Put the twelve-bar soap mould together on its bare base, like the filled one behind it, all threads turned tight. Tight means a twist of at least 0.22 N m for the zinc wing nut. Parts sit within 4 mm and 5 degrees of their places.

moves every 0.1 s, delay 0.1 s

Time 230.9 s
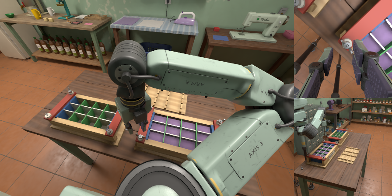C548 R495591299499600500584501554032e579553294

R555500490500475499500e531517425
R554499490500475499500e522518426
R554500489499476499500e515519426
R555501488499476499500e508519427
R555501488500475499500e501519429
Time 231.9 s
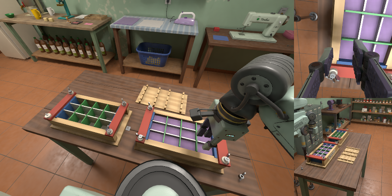C548 R552591289499600500510500599031e593571222

R554500489500476499500e485499464
R555501489500476499500e484494468
R555502489500476499500e484488472
R556503489500475498500e483482473
R555505489500475498500e484477479
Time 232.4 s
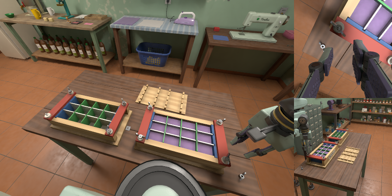C548 R580591283499600500467500594031e585570203

R551508490500477499500e486476484
R539512493500483499500e489481489
R527514495500488498500e491486491
R513509498e495493495
R505503499500498499500e498497498
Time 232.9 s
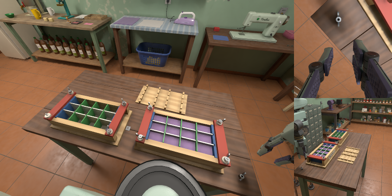C548 R600597279500600500439500580032e579560196

hold
hold
B499500500
B492504500
B480510500
B472514500
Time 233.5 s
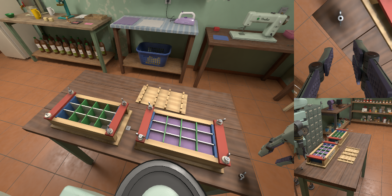C548 R601597279500600499439500579032e578559195

B474513500
B486507500
hold
hold
hold
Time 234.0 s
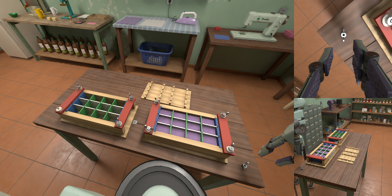C548 R601597279500600500439500579032e578559195

hold
hold
hold
R500511500e496492498
R500525500e494494494
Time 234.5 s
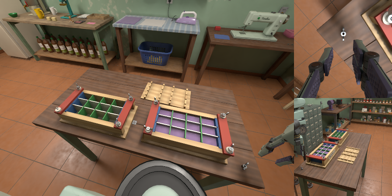C548 R601597279500600500439500579032e578559195

R500541500e497508493
R500548500
R500543500
R499530500
R500515500
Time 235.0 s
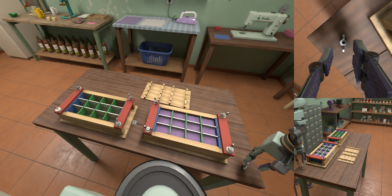C548 R601618279500600499439500579032e577564193

R500505500
hold
hold
R500512501
R500523501
R500526501
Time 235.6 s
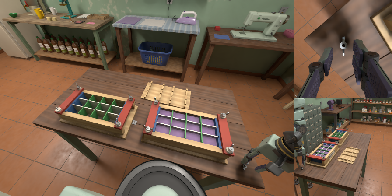C548 R601622279500600500439501579032e578567192

R500520500
R500511500
hold
R500500500
R500500500500500500475
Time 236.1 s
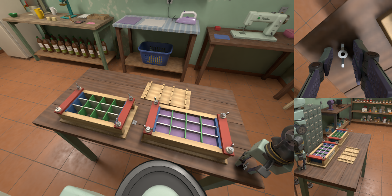C548 R601631279500600500439500579031e578571192

hold
hold
hold
hold
hold
